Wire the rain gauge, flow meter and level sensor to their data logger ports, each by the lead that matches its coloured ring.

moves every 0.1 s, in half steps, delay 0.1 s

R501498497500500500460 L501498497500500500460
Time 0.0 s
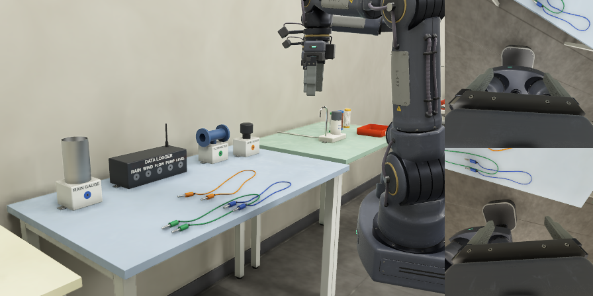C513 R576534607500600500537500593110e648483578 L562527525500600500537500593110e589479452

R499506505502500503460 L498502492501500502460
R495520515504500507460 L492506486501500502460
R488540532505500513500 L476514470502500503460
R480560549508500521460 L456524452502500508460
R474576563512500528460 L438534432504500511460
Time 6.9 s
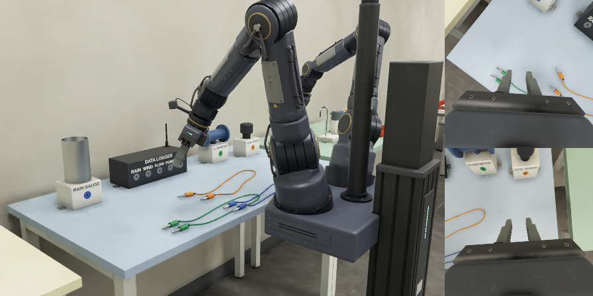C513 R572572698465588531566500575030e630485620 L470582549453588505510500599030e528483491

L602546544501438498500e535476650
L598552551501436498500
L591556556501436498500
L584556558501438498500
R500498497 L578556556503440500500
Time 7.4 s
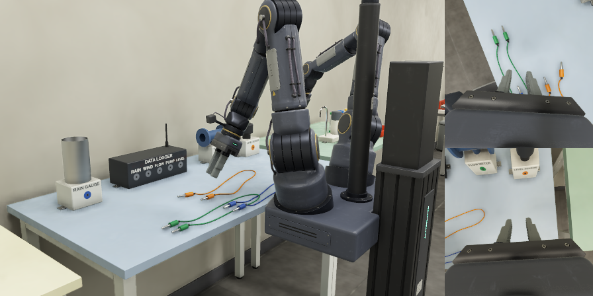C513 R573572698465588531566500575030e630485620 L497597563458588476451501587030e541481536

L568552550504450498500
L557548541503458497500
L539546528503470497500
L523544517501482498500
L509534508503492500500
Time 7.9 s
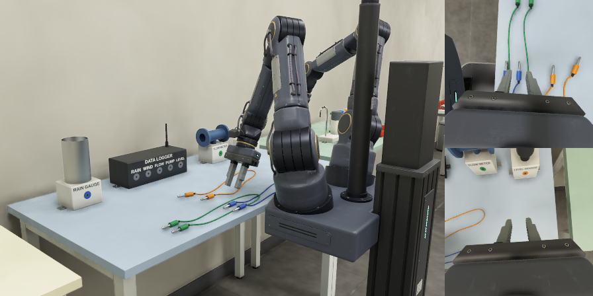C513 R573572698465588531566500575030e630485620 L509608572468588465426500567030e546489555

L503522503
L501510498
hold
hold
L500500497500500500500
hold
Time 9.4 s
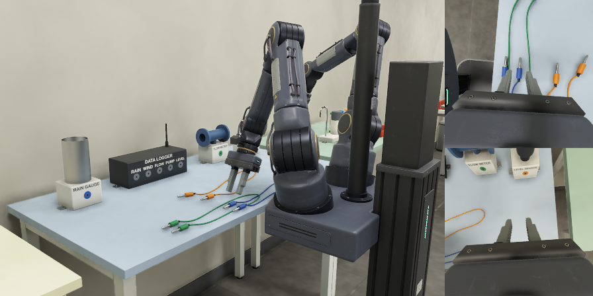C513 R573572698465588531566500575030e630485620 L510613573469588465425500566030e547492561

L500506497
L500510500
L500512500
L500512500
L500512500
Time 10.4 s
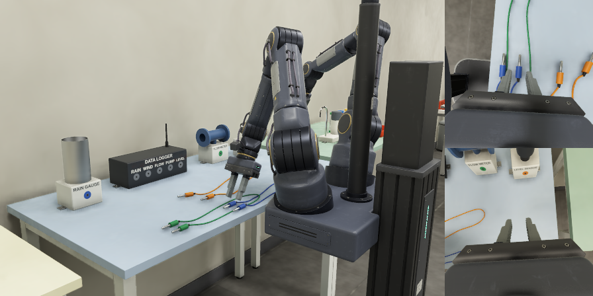C513 R573572698465588531566500575030e630485620 L510618574469588464425500566030e547496566

L501512498
L501510498
L500510497
L495508496
L495506493
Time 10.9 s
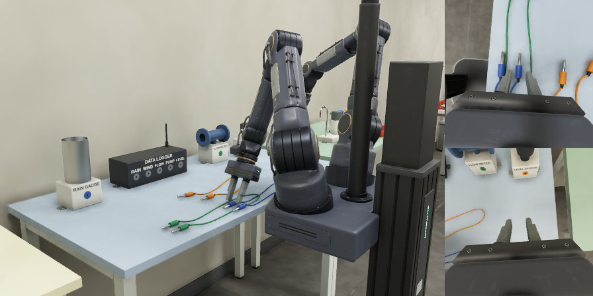C513 R573572698465588531566500575030e630485620 L510621574469588464425500566030e547498568

L496506492
L496506492
L494506492
L494506492
L495506490
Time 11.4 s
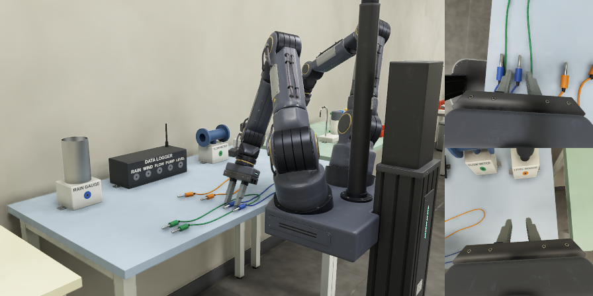C513 R573572698465588531566500575030e630485620 L508623573469588464425500566030e547499569

L500500497
hold
hold
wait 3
L501498498
L501498498501500498470
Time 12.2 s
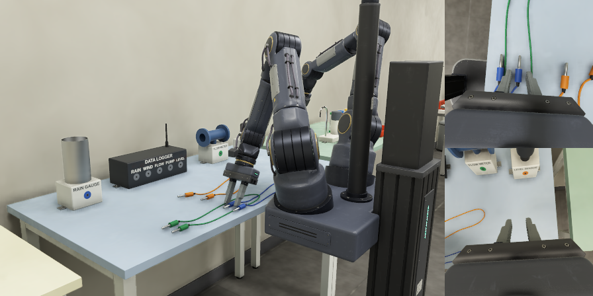C513 R573572698465588531566500575030e630485620 L508623572469588464425500566030e546499569

hold
L500498497500500500500
hold
hold
hold
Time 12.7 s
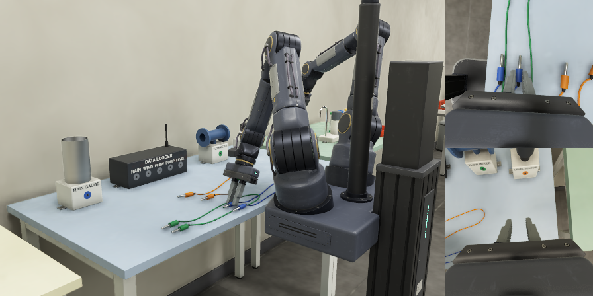C513 R573572698465588531566500575030e630485620 L508622572469588464425500566013e546499569

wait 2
L498474499
L494448500502504501500
L473428511502518501500
L445426524500538500500
L414450540500556500500
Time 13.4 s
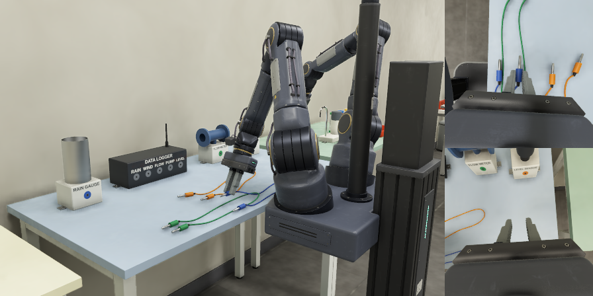C513 R573572698465588531566500575030e630485620 L503609575465589470435500576013e545491558

L395482550499570502500
L385500555499576502500
L387504556502578501500
L388504555502578501500
L388504555502578501500
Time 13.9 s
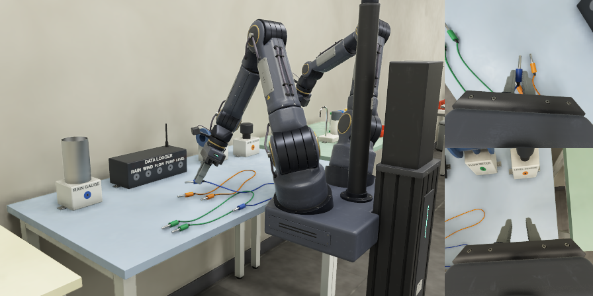C513 R573572698465588531566500575030e630485620 L477608588454588494488500599013e533491556

L390506556501576498500
L391506555501574498500
L396506551503570500500
L407506547502562501500
L420510545502546501500
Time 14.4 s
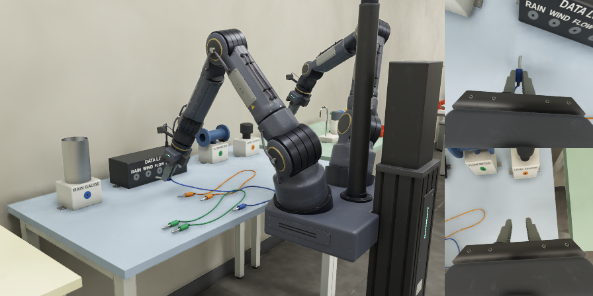C513 R572572698465588531566500575030e630485620 L449609602460589524551500586013e505497547

L434516544503528500500
L451518537503514500500
L464518530
L478512520
L486508514
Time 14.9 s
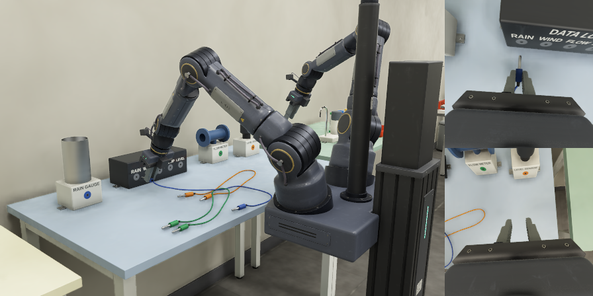C513 R572572698465588531566500575030e630485620 L435614612465588531566500575013e487511542

hold
hold
L501498498
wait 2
L500500500
L495498503
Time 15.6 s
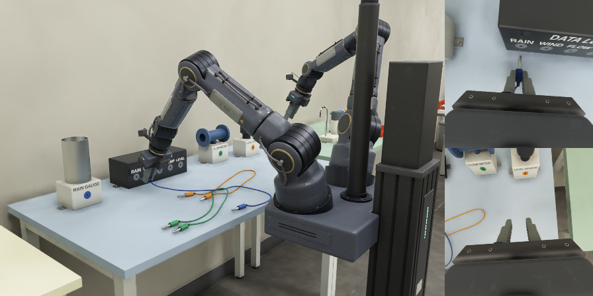C513 R572572698465588531566500575030e630485620 L433614613465588531566500575013e486513543

L492498506
L492498506
L494498508
L492498506
L492498506
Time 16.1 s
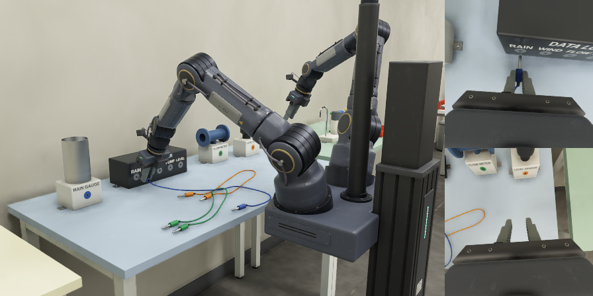C513 R572572698465588531566500575030e630485620 L431614616465588531566500575013e484515544

L492498504
L492498506
L492500506
L492498506
L492498506
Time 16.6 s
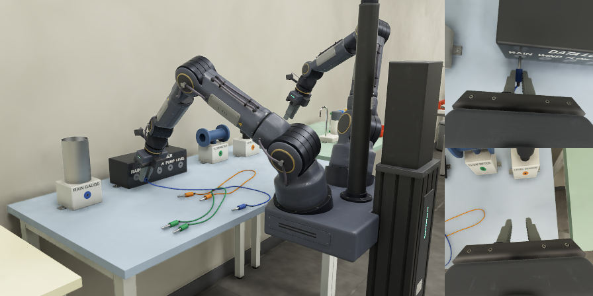C513 R572572698465588531566500575030e630485620 L429614617465588531566500575013e483517545

L492498506
L492498506
L492498506
L491498508
L487498510
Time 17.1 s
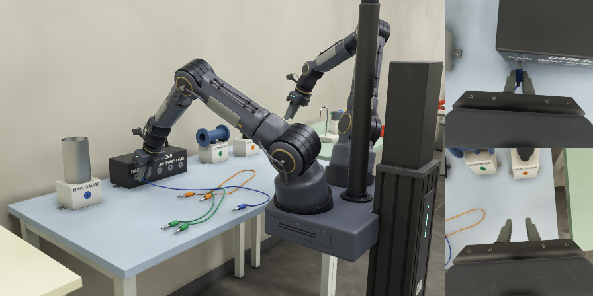C513 R573572698465588531566500575030e630485620 L427614619465589531566500575013e482519545

L485498511
L485498511
L485498511
L501498498502500501500
hold
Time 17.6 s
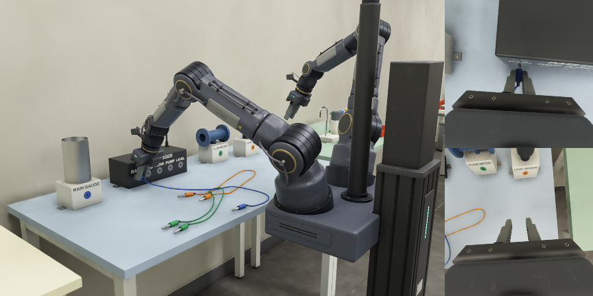C513 R573572698465588531566500575030e630485620 L426614620466589530566500575013e482521546

hold
L501498498
hold
hold
L495496506503500503500
L487494512
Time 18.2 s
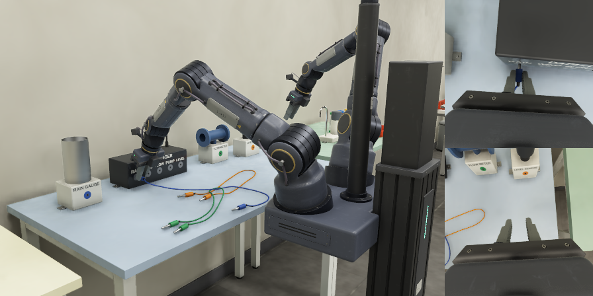C513 R572572698465588531566500575030e630485620 L426614620465589531566500575013e482520546

L478492520505502504500
L472492526508502506500
L470492529
L470490529
hold
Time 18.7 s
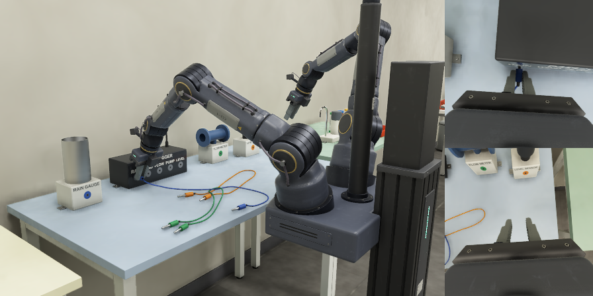C513 R573572698465588531566500575030e630485620 L424614621466589531566500575013e481523547

hold
L488492511508500506500
L495496503505500504500
L500498497502500504500
L502500494500500503500
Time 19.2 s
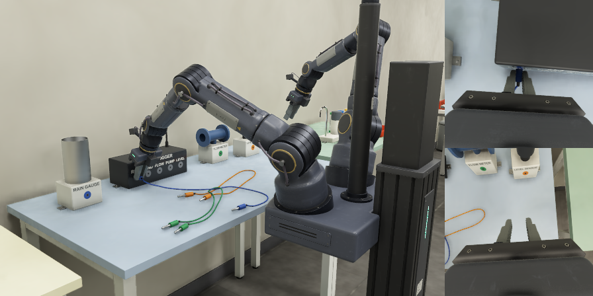C513 R572572698465588531566500575030e630485620 L424614622466589531566500575013e481523547

L504500493500500500500
hold
hold
L501498498500500500500
hold
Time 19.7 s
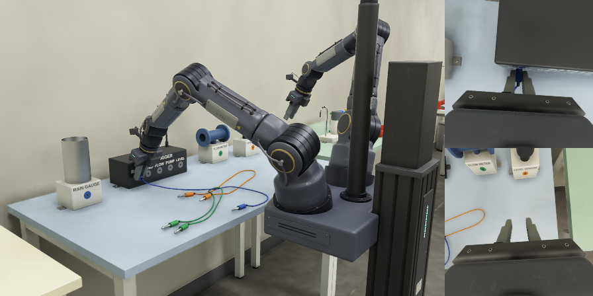C513 R572572698465588531566500575030e630485620 L424614622465588531566500575013e481522547

hold
hold
L501498498
hold
hold
hold
L501498498500500500517
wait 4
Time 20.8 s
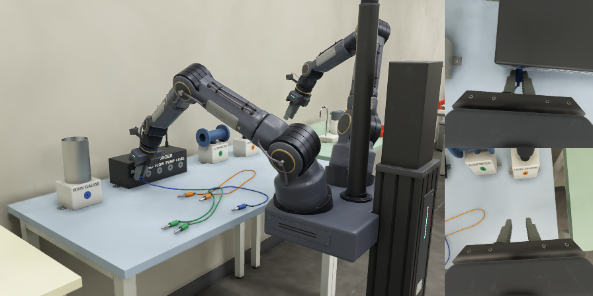C513 R572572698465588531566500575030e630485620 L424614622465588531566500575024e481522547

hold
hold
L508486488
L519464477500498500500
L542442462500494500500
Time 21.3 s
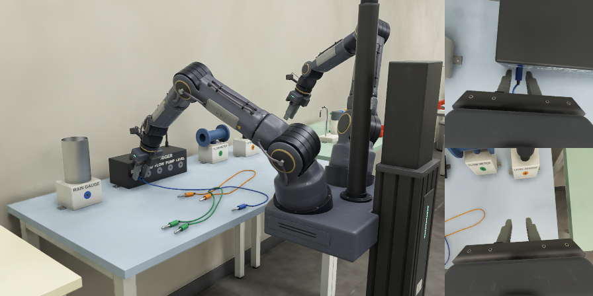C513 R572572698465588531566500575030e630485620 L425612620465588531566500575030e483518545

L565434451498486499500
L584448440498472499500
L599476439500458500500
L611496434500448500500
L611504434500444500500
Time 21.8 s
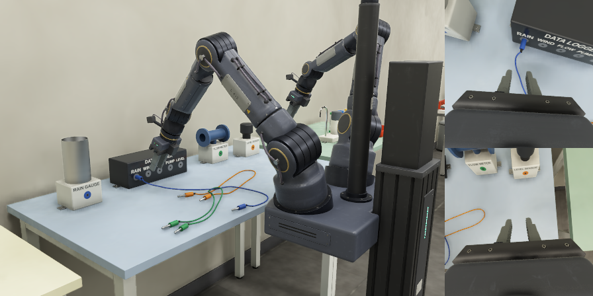C513 R573572698465588531566500575030e630485620 L448602605458588520542500591030e503497544

L611506434498444499500e595460528
L612506432498444499500e588468522
L612506432499444502500e582476517
L615506432499442502500e581480513
L615506432498442499500
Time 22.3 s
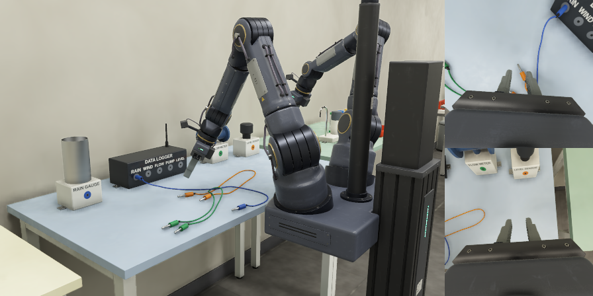C513 R573572698465588531566500575030e630485620 L474603590453588500499500600030e523489549

L616508431498442499500
L612508432500444500500
L611506434500446500500
L600506441498452499500
L588508449498456499500
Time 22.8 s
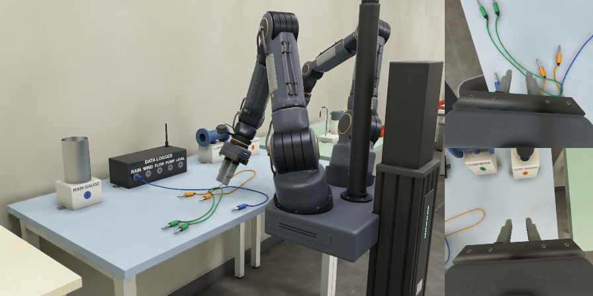C513 R573572698465588531566500575030e630485620 L503605573459588478451499587030e540486549

L572516459498464499500
L550526472500476497500
L528532482500486497500
L512528492
L504516495
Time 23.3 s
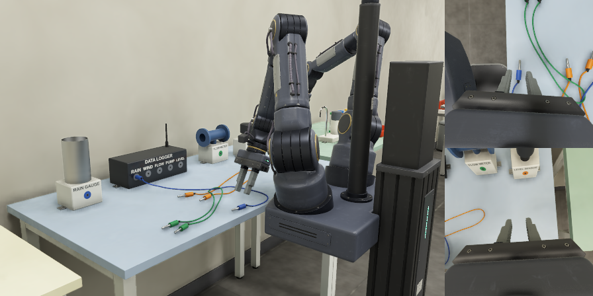C513 R573572698465588531566500575030e630485620 L517610565466588468432500573030e547487552

L501506498
hold
hold
hold
L500516500502500501500
L497534503
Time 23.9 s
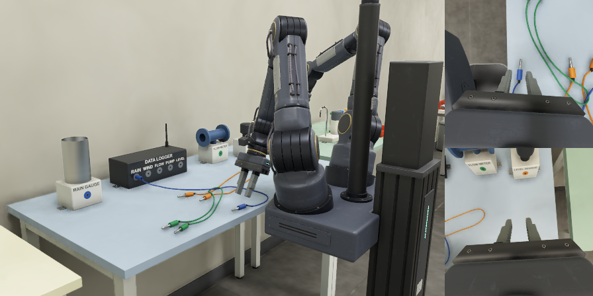C513 R573572698465588531566500575030e630485620 L517612566466589468432501573030e548489555

L497540503500502503500
L499538502
L500530500
L500520500
L501510498
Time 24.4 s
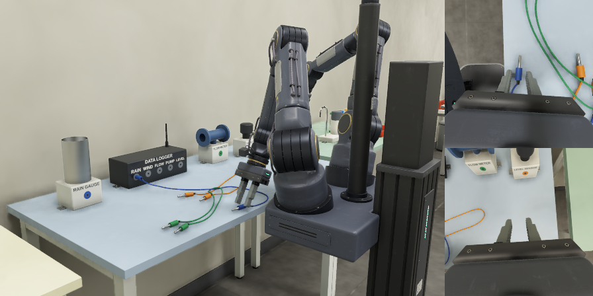C513 R573572698465588531566500575030e630485620 L516621566465588468432499574030e551495564

hold
hold
L500498497500500500470
hold
hold
hold
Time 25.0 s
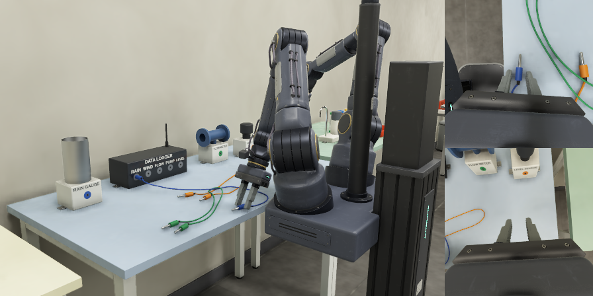C513 R573572698465588531566500575030e630485620 L516622566465588468432500574024e551496566

hold
hold
hold
hold
L498474499504500495500
L494446498508504491500e456450428
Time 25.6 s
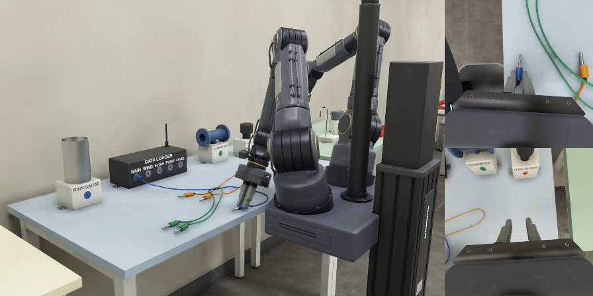C513 R573572698465588531566500575030e630485620 L516622566465588468433500574012e551496566

L465426494510514488500e437438397
L432424490508526488500e429446385
L403450488508538488500e421468404
L384484486506548490500
L371500485504552493500
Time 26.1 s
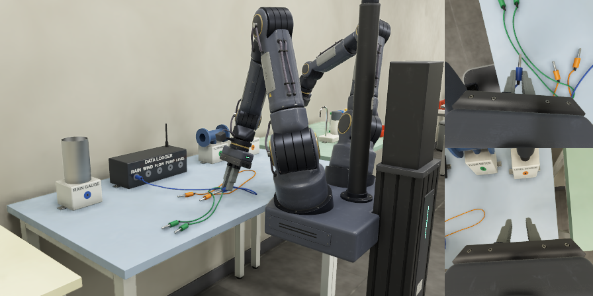C513 R573572698465588531566500575030e630485620 L501607565470594482450500587012e535484542

L374502485503552497500
L375502486501552498500
L374502488502552501500
L373504487500552503500
L375504486500552506500
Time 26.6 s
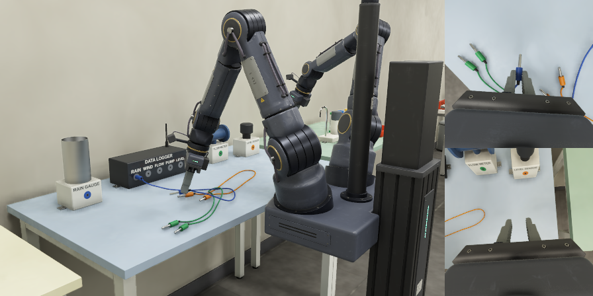C513 R572572698465588531566500575030e630485620 L464608561469595500499500600012e512487529

L377502488502552507500
L377502488504550508500
L378502486502550510500
L377504488502552510500
L381504489505550510500
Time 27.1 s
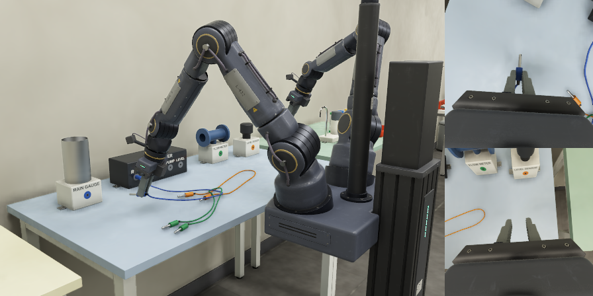C513 R572572698465588531566500575030e630485620 L435609559466593515540500592012e497494518

L391506492506544508500
L407510502506534508500
L425514515506522508500
L442518525505512507500
L461518527503504505500
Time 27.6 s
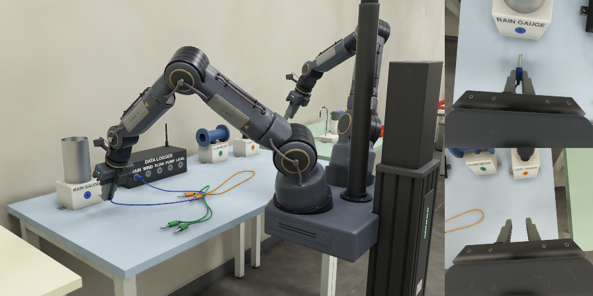C513 R572572698465588531566500575030e630485620 L410611559466589530565500576012e481511504

L475514523
L484508516
hold
hold
hold
